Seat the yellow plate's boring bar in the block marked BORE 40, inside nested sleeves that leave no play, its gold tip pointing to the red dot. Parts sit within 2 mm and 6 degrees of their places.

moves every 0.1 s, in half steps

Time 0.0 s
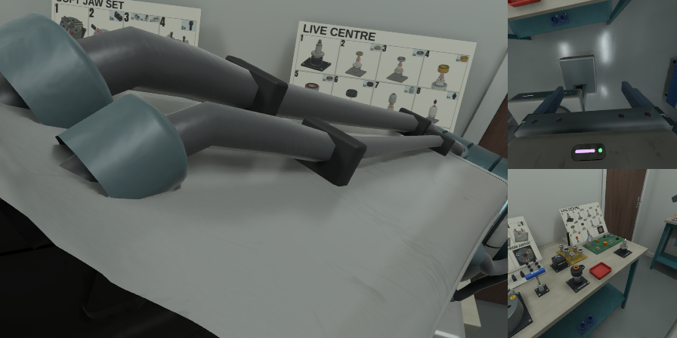C543 R527597286501600500596499472110e468504231

hold
B504500503
B515500511
B530501523
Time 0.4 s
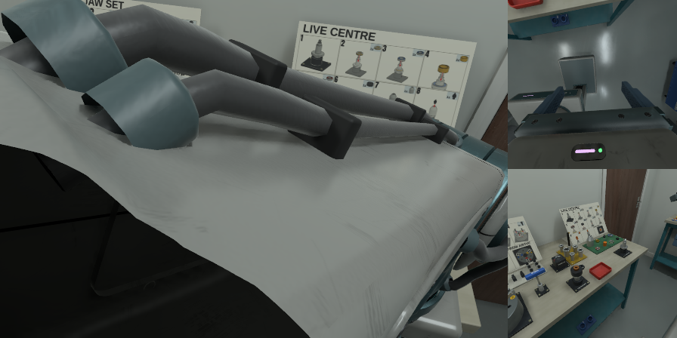C543 R527597290501600501596499473110e468504233

B544501535
B555502544
R499500502 B562503549
B566503553
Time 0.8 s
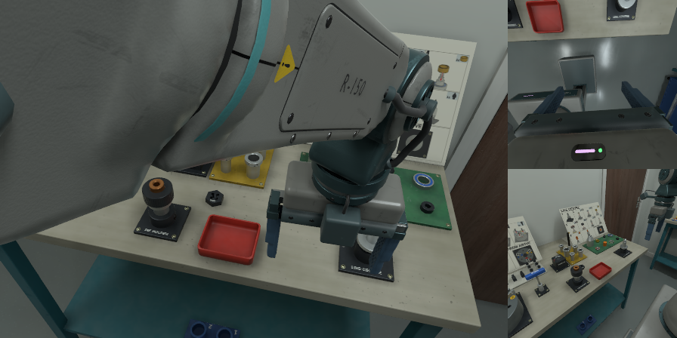C543 R524597320501600501599500485110e473504253

R498500504 B565503550
B560503544
B550502539
B538501528
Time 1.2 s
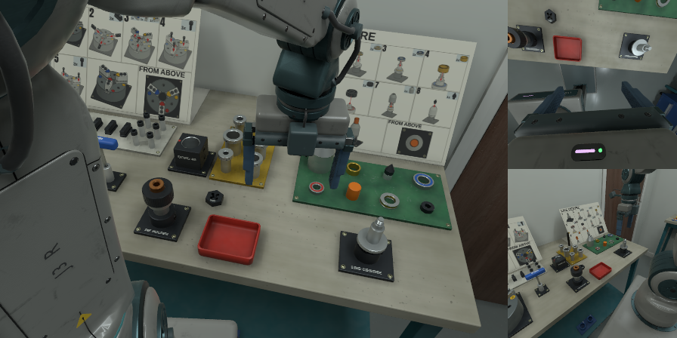C543 R517597350501600500600499497110e475504279

B523501516
R503500495
hold
hold
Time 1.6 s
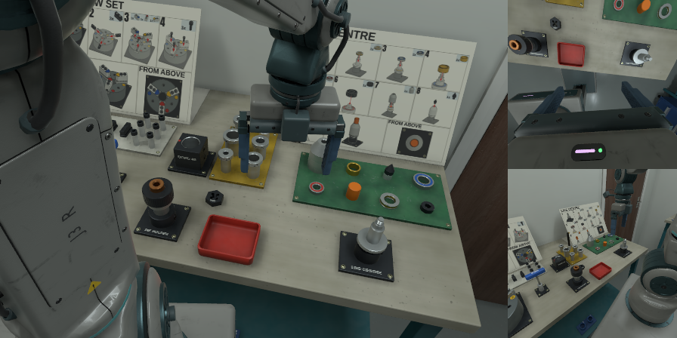C543 R516597354501600501600499499110e475504285

hold
R499500502
hold
hold
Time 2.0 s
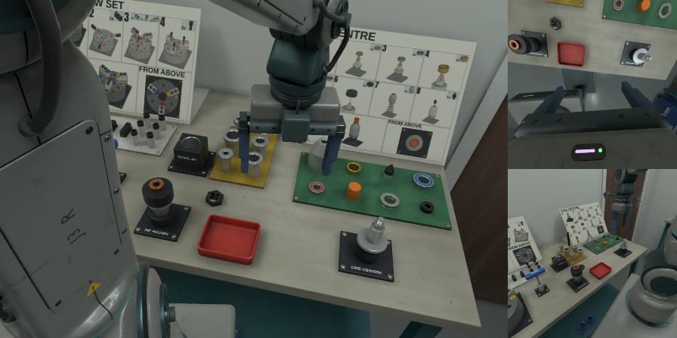C543 R516597354501600501600499499110e475504285

hold
R492500525500492500460
R484498555499484502460
R474496588499476502460
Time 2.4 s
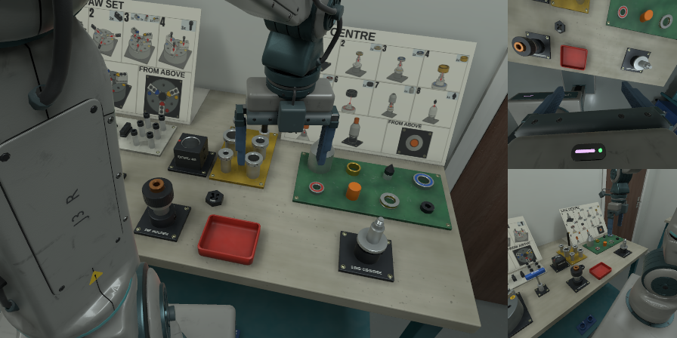C543 R514597361500600500600500506110e474503289

R471496604500472500500
R468496609500470500500
R466496613500470500500
R465496615502468501470
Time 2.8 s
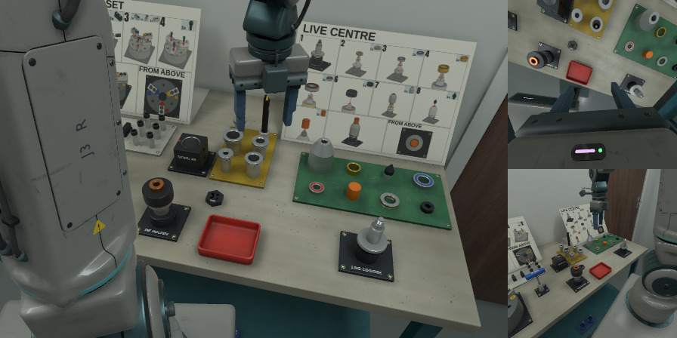C543 R508596383500600499596500527062e469504310

R466496613502468501500
R467496611502468501500
R469496612502468501500
R468496614502468501500
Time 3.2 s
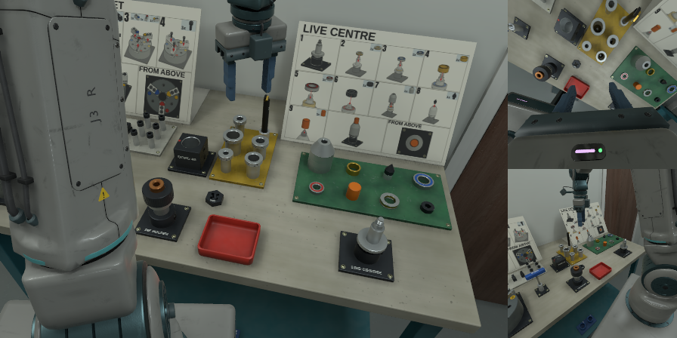C543 R502595406500600499588501548063e464509329

R467500611502470501500
R468514609503470499500
R472532602501468498500e489550586
R477562582500468500500e490552578
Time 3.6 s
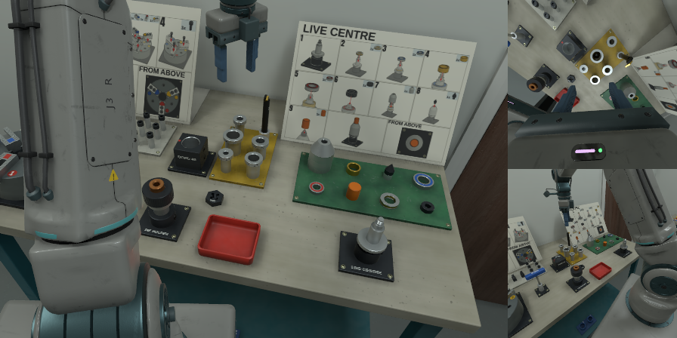C543 R496598427500600499575500566063e462518347

R483588561502468501500
R490606533502470501500
R498608513502470501500
R499594502502476501500
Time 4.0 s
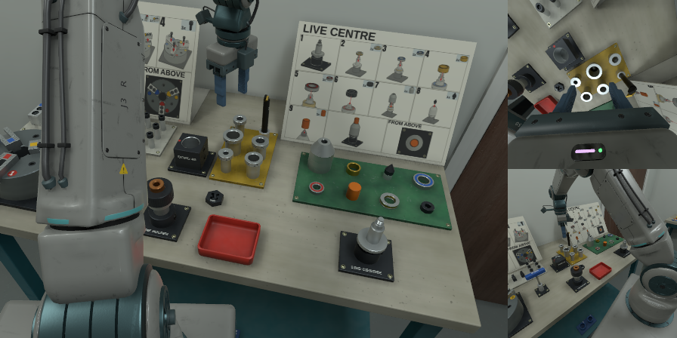C543 R494619433500600499560501580063e462526358

R501570498502482501500
R501538498501490498500
hold
hold
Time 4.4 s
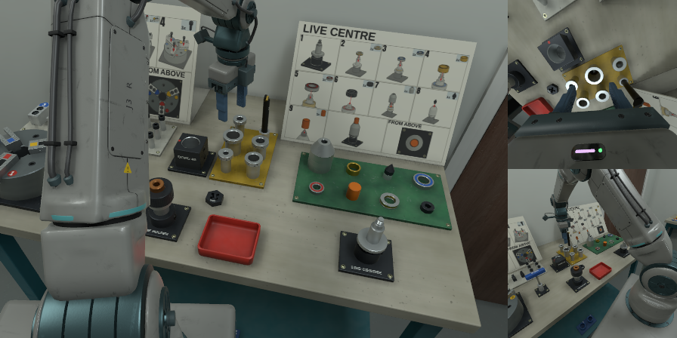C543 R494626433500600500555500584063e463529361

hold
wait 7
R502520501
R503542504
R502560505
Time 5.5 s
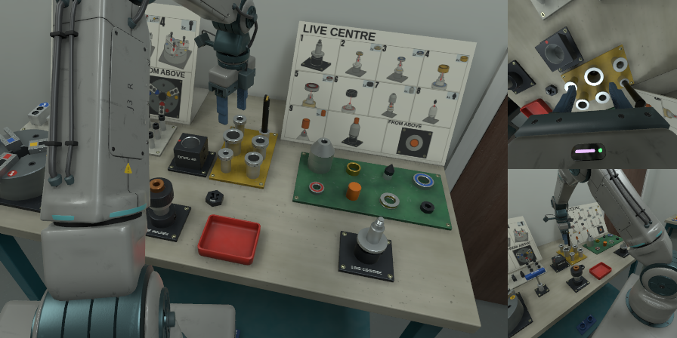C543 R494630434500600500555500584063e463530362

R501562507e498528526
R500554504e497524523
R499544502e498518517
R500534500e503514513
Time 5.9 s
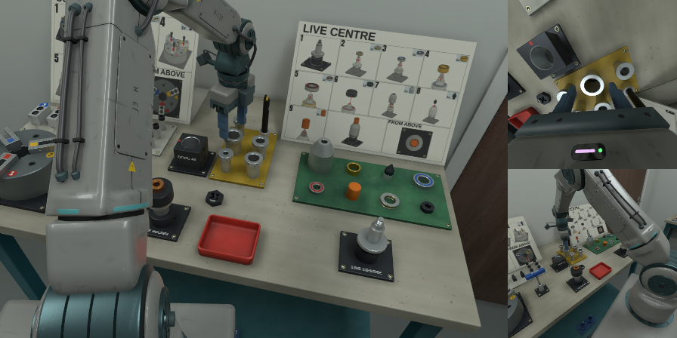C543 R494641435501600500555500584063e463535367

R500530500e502514510
R500520500e501508507
Re500504504
hold
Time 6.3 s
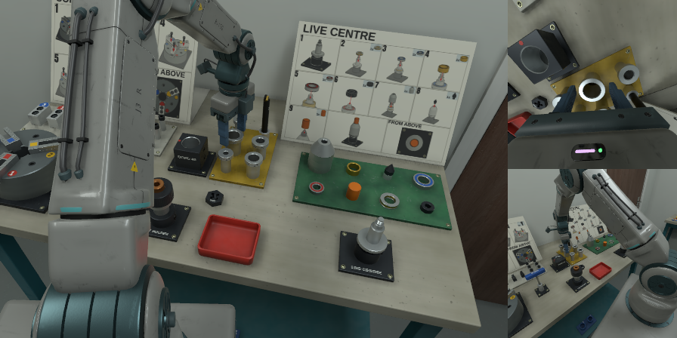C543 R494645435500600500555500584063e464537369

R500500500502500501460
R500500500500500500460
R500500500500500500460
R500500500500500500490
R500500500500500500490
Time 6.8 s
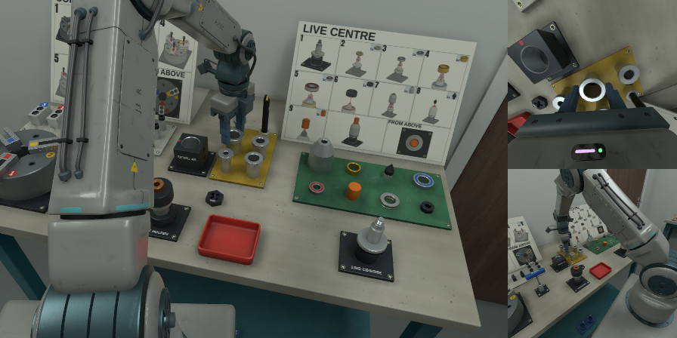C543 R494645435500600500555500583050e464537369

R500500500500500500490
hold
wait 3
R500472500
R500444500
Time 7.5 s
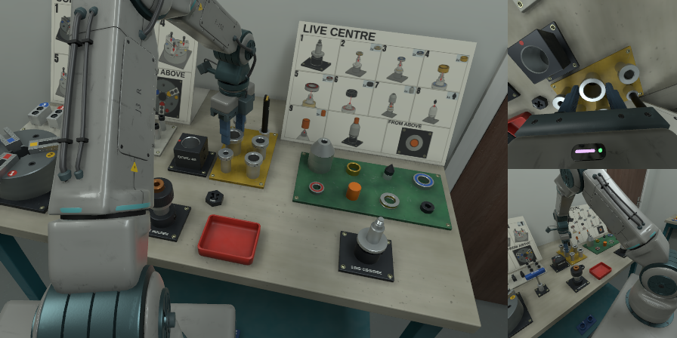C543 R494644434500600500555500583050e464536368

R500418500
R493418496
R470436489
R439462479
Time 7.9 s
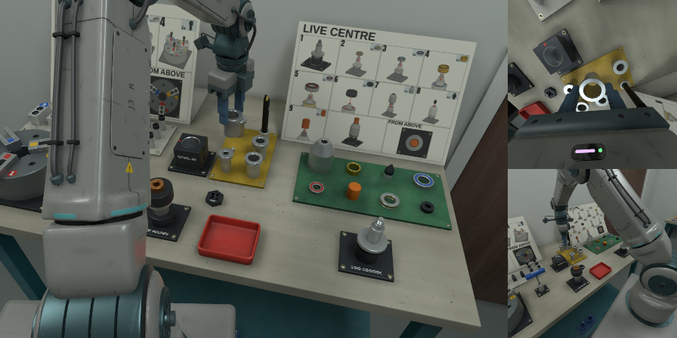C543 R492629434500600500555500583050e462529362

R411484467e453472463
R400496464e449474463
R412500465e458480468
R435500474
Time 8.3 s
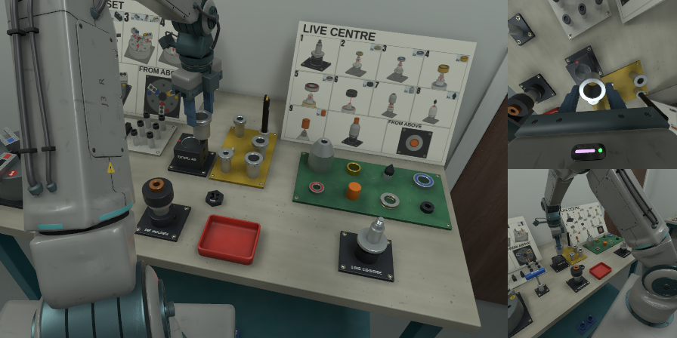C543 R474627427500600500555499583050e453524354

R465498485
hold
hold
hold
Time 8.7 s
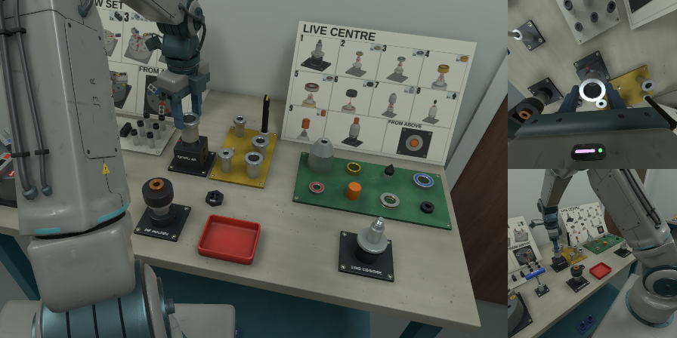C543 R470627426500600500555500583050e451523352

hold
hold
hold
R498510499
R498522499
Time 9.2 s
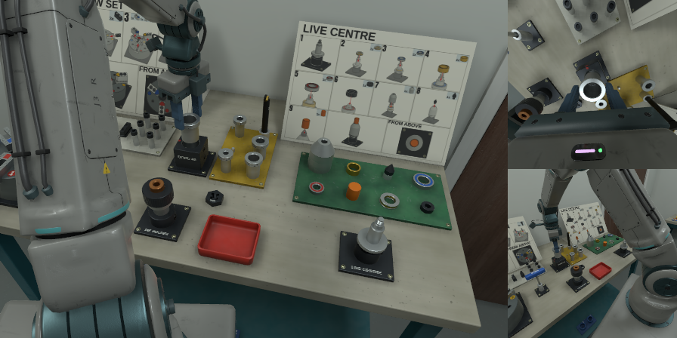C543 R469629426500600500555500583050e452523353

R498530499
R500530500
R500538500
R500548500
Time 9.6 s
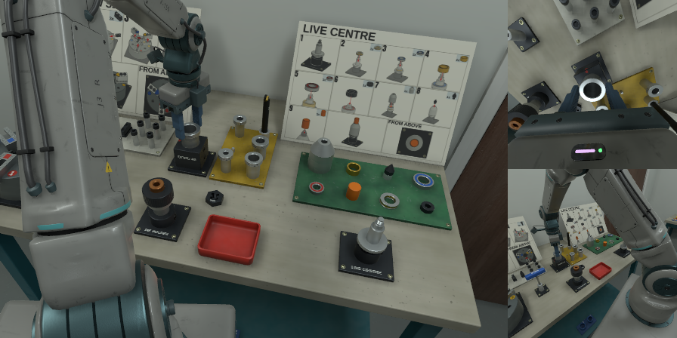C543 R469636426500600500555500583050e451526356

R500546500
R500534500
R501518498
hold
